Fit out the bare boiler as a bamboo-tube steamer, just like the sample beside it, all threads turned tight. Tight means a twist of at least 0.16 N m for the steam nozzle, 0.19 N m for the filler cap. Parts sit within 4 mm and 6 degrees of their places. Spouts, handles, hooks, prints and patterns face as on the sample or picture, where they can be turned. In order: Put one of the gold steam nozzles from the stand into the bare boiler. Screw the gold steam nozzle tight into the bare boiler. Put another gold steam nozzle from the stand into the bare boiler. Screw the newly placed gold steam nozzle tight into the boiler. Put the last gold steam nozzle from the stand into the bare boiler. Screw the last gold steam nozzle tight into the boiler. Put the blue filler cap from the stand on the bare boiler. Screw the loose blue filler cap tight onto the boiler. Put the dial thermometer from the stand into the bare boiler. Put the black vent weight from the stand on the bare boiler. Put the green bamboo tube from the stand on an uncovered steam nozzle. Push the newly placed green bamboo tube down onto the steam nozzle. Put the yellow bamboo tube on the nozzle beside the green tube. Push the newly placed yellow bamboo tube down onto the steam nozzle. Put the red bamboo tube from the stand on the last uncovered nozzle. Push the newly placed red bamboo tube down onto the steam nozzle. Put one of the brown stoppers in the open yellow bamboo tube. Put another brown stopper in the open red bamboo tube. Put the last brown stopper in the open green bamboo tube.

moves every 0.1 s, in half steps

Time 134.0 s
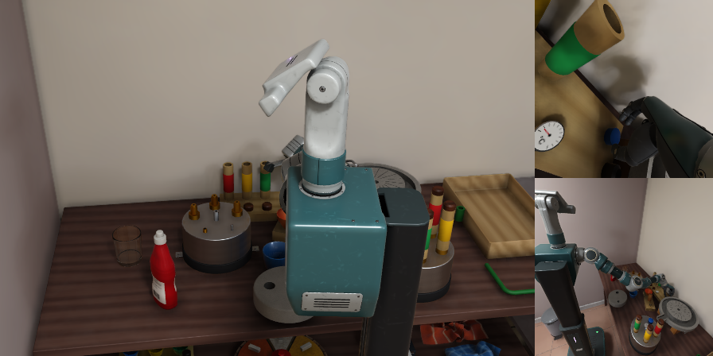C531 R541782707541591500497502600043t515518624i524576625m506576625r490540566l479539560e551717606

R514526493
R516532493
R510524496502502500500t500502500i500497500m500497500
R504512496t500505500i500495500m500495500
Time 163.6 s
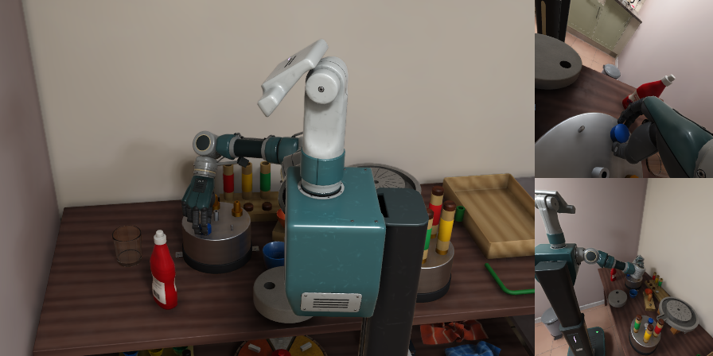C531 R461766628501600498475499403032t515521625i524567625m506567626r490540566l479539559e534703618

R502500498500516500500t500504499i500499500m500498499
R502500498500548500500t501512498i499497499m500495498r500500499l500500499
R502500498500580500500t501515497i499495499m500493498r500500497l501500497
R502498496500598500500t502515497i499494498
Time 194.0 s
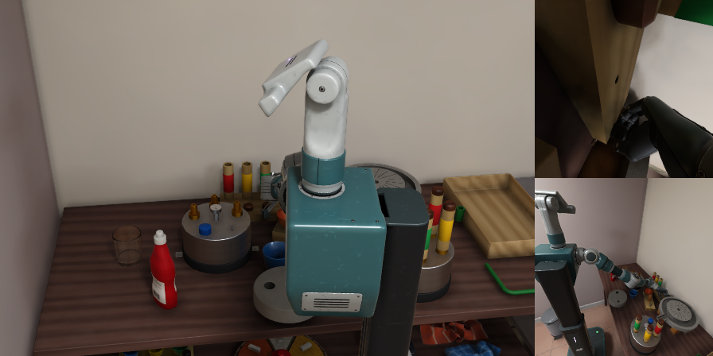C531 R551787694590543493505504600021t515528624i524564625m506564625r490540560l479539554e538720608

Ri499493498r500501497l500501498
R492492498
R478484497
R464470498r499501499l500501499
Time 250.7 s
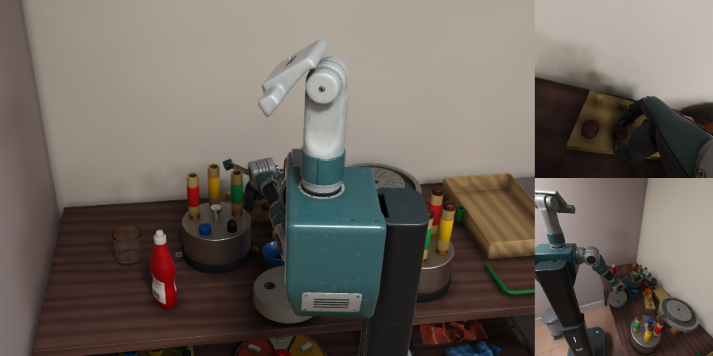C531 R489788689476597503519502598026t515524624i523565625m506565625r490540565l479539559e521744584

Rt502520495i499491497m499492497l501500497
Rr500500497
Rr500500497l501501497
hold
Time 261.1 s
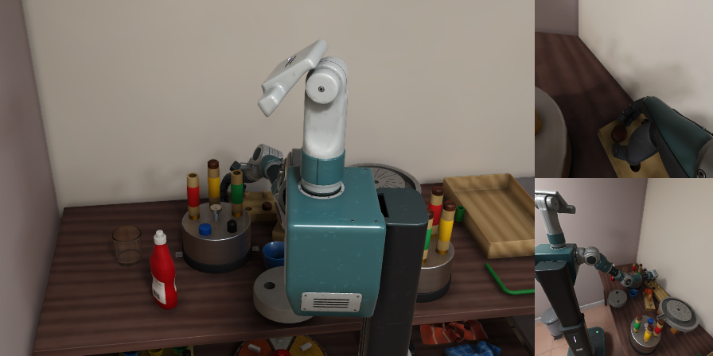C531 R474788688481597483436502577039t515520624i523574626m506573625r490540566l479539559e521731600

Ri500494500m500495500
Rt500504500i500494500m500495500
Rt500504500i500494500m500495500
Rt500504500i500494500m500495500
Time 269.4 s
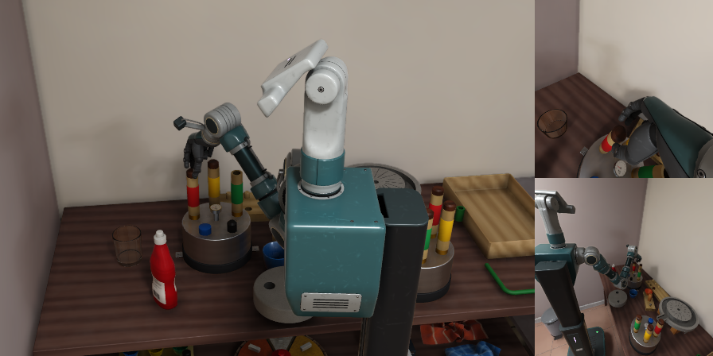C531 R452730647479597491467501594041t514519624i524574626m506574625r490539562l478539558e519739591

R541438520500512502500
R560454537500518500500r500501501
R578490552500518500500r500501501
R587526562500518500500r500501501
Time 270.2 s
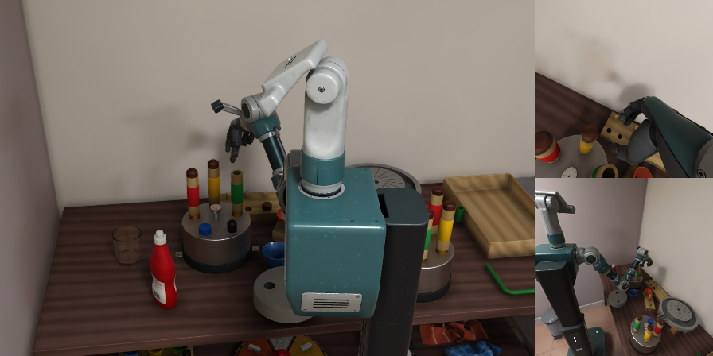C531 R480731667476597496489502599041t515519624i524574626m506574625r490540566l479539559e527738592

R583548562500518500500
R579556560500518500500
R573564555500518498500e524502493
R566578551502518498500e523506489
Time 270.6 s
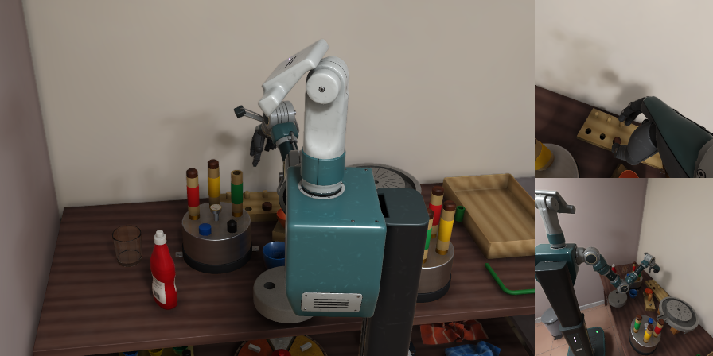C531 R496742680476597498501502600041t515519624i524574626m506574625r490540566l479539559e531739591

R556588545502516500500
R542600534500516500500
R529606527500514500500
R515608517502514500500
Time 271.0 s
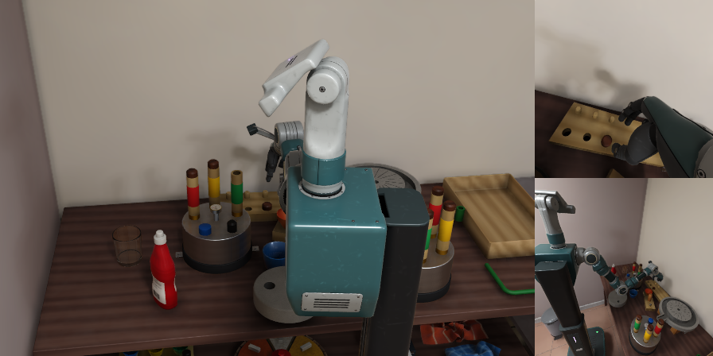C531 R506762688476597500512503599041t515519624i524574626m506574625r490540566l479539559e533742587

R506604510502512500500
R498590504
R494566502500504498500
R494540498
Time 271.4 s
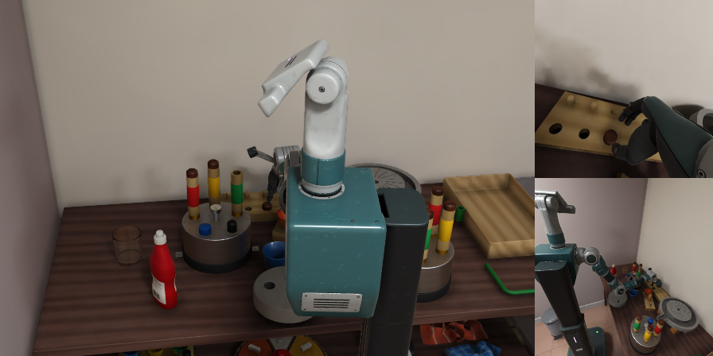C531 R506780690476597502518502598041t515519624i524574626m506574625r490540566l479539559e531744584

R496516498502502500500
hold
R500498498
hold
hold
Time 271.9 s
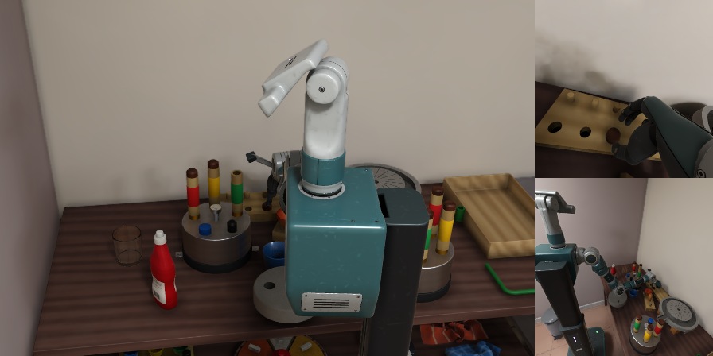C531 R505782690476597503518502598041t515519624i524574626m506574625r490540566l479539559e530744583

hold
R498496498
hold
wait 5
R496516498
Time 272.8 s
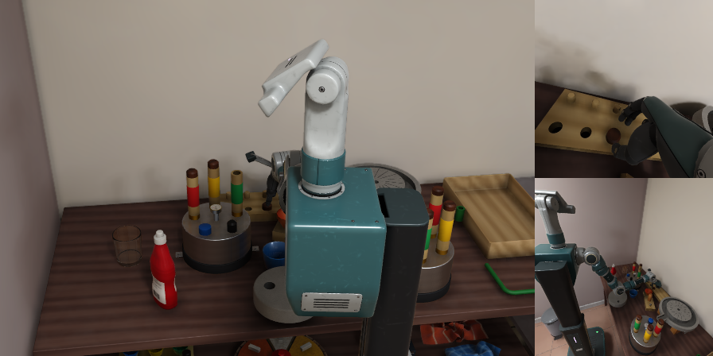C531 R505782690476597503518502598041t515519624i524574626m506574625r490540566l479539559e530744583

R492530500
R490536500498500500500
R492526500t500503500i500496500m500498501
R496514498t500505500i500494500m500496501
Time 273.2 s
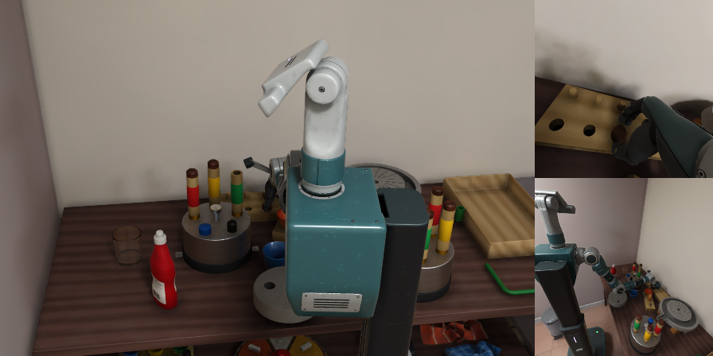C531 R504788690476597502518503598040t515520624i524574626m506574625r490540566l479539559e528744584

R500504496502502500500t500505500i500493500m500495500
R500502496500502500500t500505500i500493500m500495500
Rt500504500i500493500m500494500
Rt501500500i500493500
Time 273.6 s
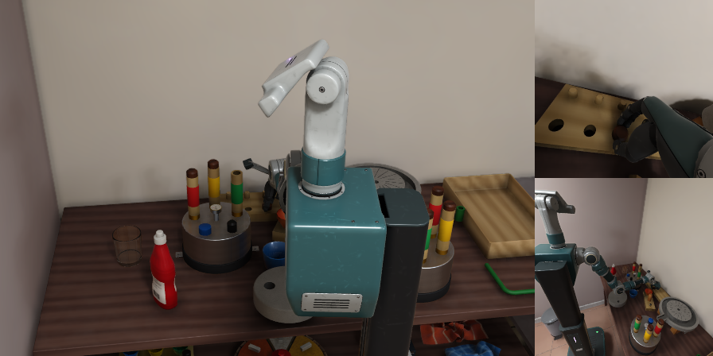C531 R503788690476597503519502598028t515524625i524565626m507569625r490540566l479539559e528744583

Ri500498499m500495500
Rm500495500
Rt500501500m500495500
Rt500503500i499498500m499500500
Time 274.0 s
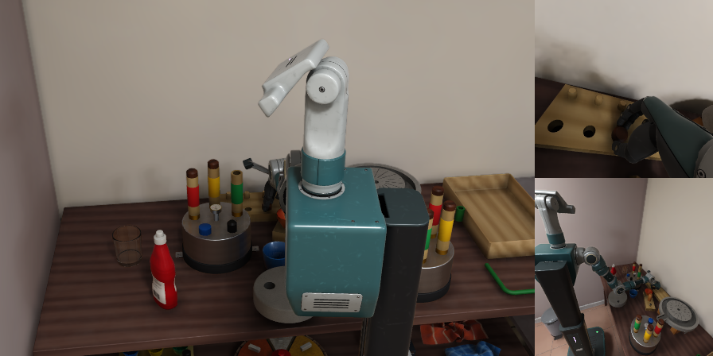C531 R503788691476597503519502598027t515522625i524564625m507564626r490540566l479539559e528744583

Rt500510498i499495499m499497499r500500499l500500499
Rt501518496i499492498m499494497r500500497l500500497
Rt501521494i499490497m500492496
Rr500500497
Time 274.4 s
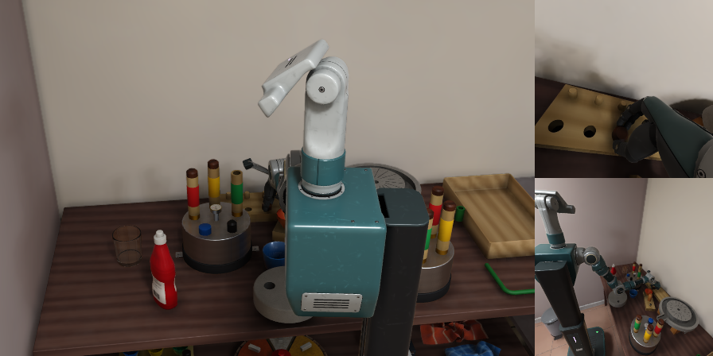C531 R503788690476597503519502598024t515525624i524563625m506564625r490540564l479539557e528744583

Ri498489497m500491497r500500497l501501498
Rr500500497l501501498
R502490498r500500497l501501498
R500472496r500500497l500500498
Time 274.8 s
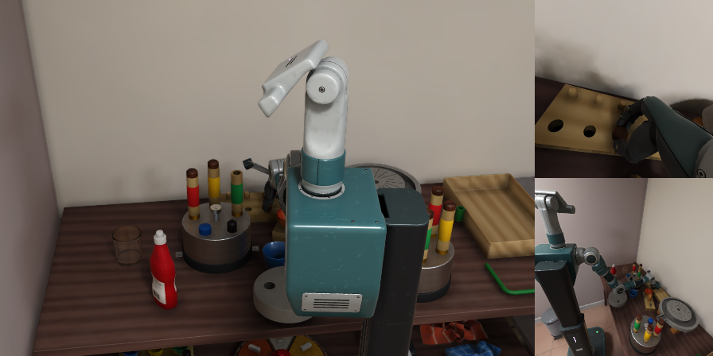C531 R503788690476597502519502598024t515525624i524563626m506564625r490540560l479540555e528744583

R500448498500496500500t502517496i498491497m499492497l500500498
R498426496500490500500t502514497i499492498m500494498r500501497l500500498
R498410494500482500500l500501498
R495398486500478500500
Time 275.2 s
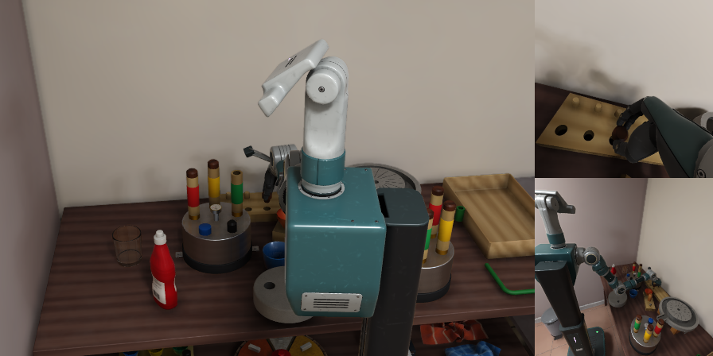C531 R503776690476597501513502599024t515525624i525563626m506564625r491541557l479541552e530743585

R489392479500474500500t501515496m499493497r499501499l500501499
R483394469500472502500t501517496i498491497m499492497
R478400461500472502500t502519495i498490497r499502499
R474404453500474500500t502520494i498489496m500491496
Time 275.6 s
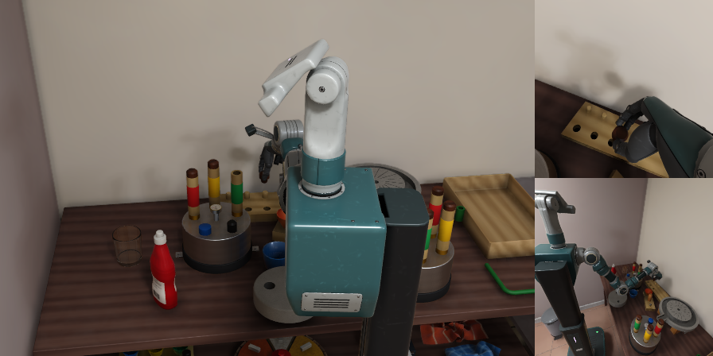C531 R500755685476597497495502600024t515525624i524562626m506564625r490542556l478542551e534740589

R469410444500474500500m500491497
R465416436498474500500t502520495
R461422432498474500500
R459426428498474500500
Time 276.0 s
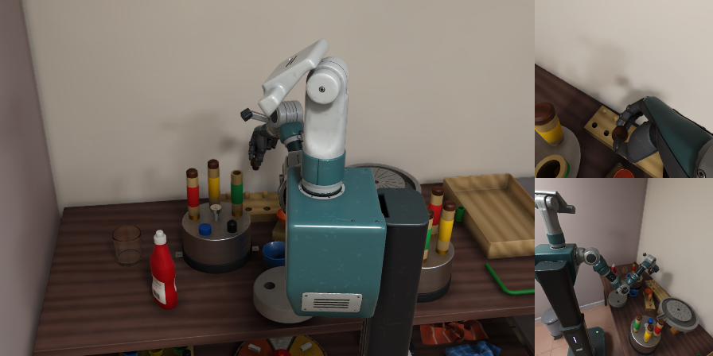C531 R494738673477597493477502597023t515525624i525562625m506564625r490543556l478542551e535739591

R460430424500474502500
R458432422500474502500
R457442426498476502500e495486516
R459456432498476500500e515484517
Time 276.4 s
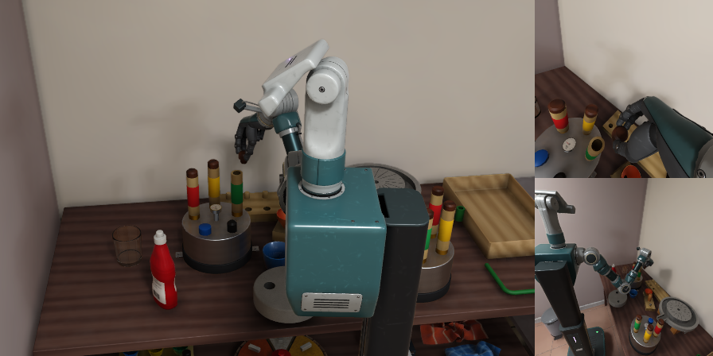C531 R486724658478597489460502592023t515525625i525562625m506563625r490543556l478542551e534737593

R470484449498478500500e528490507
R485512471e522502493
R494524490498494502500
R500516496t502514497i498493498m500494498
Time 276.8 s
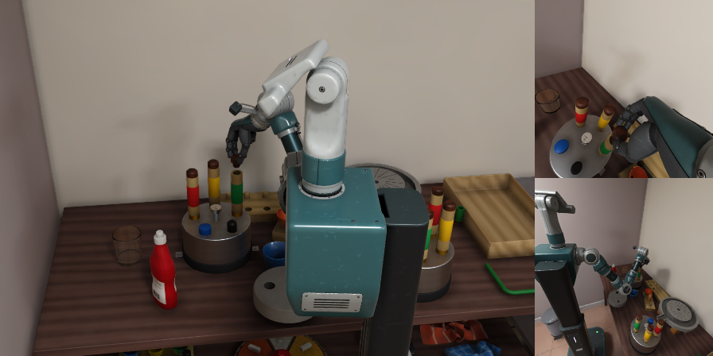C531 R482725651480597486451502587023t515525625i525562625m506563625r490543556l478542551e538737592

R500506498
hold
hold
hold
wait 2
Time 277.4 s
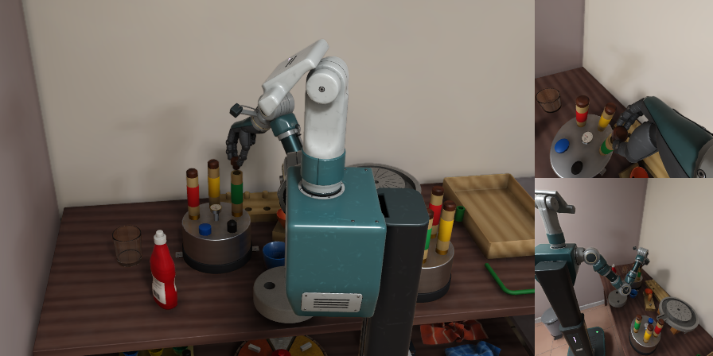C531 R482725651479597486451503587024t515524625i524562626m506564625r490543556l478542551e538737592

R500506496502500498500t501519495i498490497m500492497
R500514494504500496500t502521494i498489496m500492496
R502520494504500496500
R502520496m499491496
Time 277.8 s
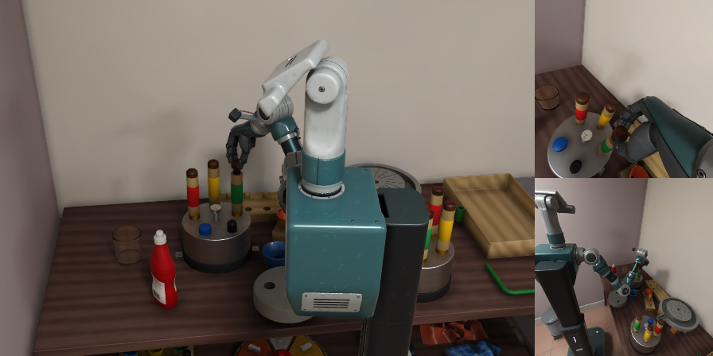C531 R482728651481597488451502587024t515525624i524562625m507563625r490543556l478542551e539738590

R500520498502500500500
R498522498
R500524498
R500524498
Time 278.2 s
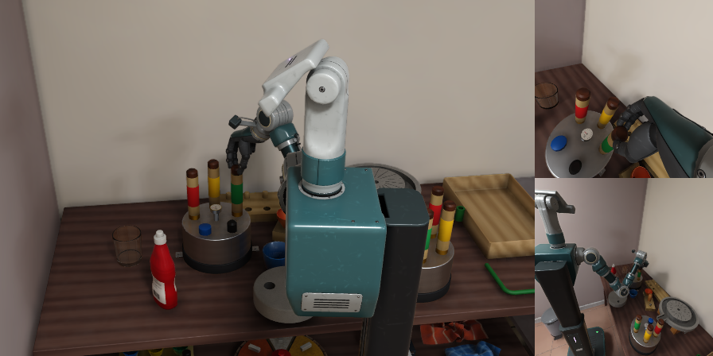C531 R482733651481597488451501587023t515525624i524562625m506563625r490543556l478542551e540740587

R500518500t502523493i498488496m500490496
Rt502526492i497487496m500489496
Rt502528490i497486495m500488495
Rt502528491
R500508498
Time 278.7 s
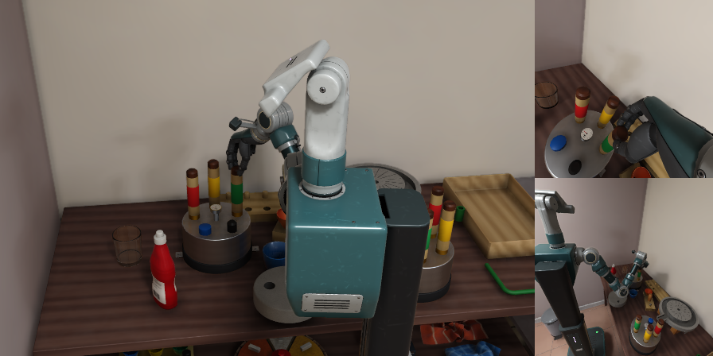C531 R482733651481597488451501587023t515525624i524562625m507563625r490543556l478542551e540740587

hold
hold
R500502498
R500498498t501521494i498489497m499491497
R498496498t500507499i499496499m500497499
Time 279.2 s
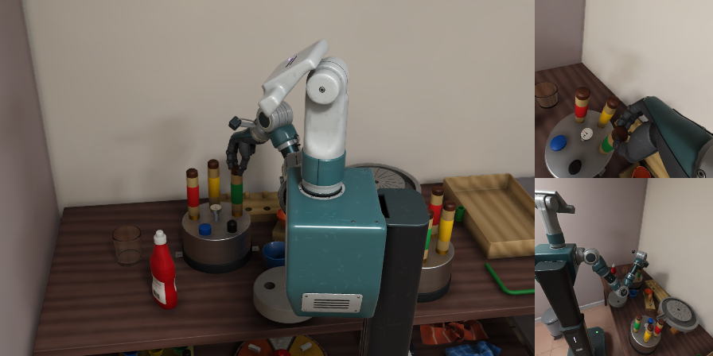C531 R482733651481597488451501587023t515525624i524562626m506563625r490543556l478542551e540740587

R500498498500502500500t500499500i500501500m500501500
R500498498t500499500i500501500
R500498496t500499500i500502500m500502500
Rt500499500i500502500m500502500
Rt500496500i500507500m500506500r500499501l500499501
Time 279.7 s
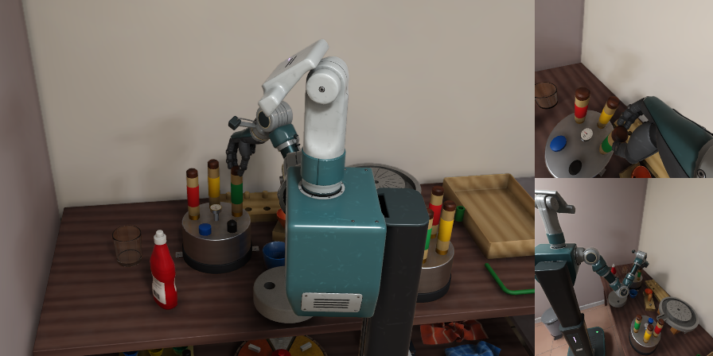C531 R482733651481597488452501588029t515522625i524565626m506566625r490543556l478542551e540740587

Rt500494500i500509500m500508500r500497503l500500503
Rt500497500r500498506l500499504
Rr500499504l501497504
Rt500501500r500500503l501498504
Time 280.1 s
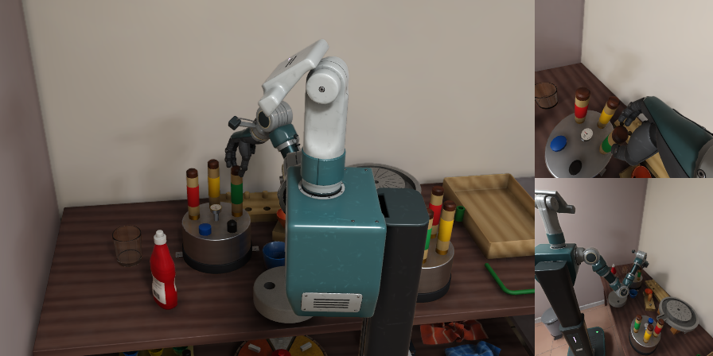C531 R482733651481597488452501588041t515518625i524574626m506573625r490540561l478540555e540740587

R504486500t500501500r500500502l501499504
R508470500i500501500r500500502
R516452495498500504500t500496500i500505500m500506501r500500502
R527442485493500512500t500500499i500501500m500501501r500500502e505484520
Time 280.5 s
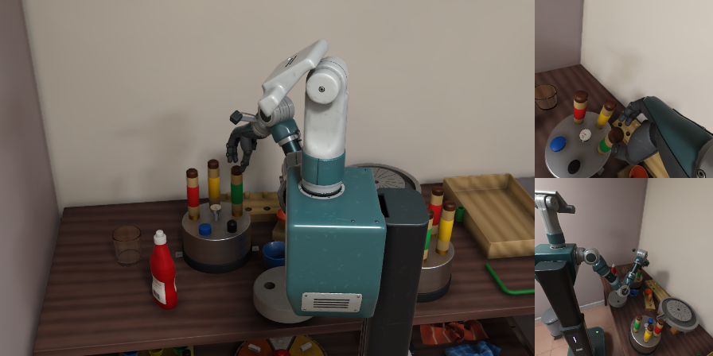C531 R483728651480597488452501588042t515518625i524575626m506575625r490540563l479539559e540738590

R535446472489500522500t500495500i500505500m500506500r500500502e526488507
R542460460487500527500t500491500i500509500m500509500r500500502e547496486
R546474452483500531500t500487500i500513499m500512499e558504469
R546478448482498533500i500509500m500509500e560506461
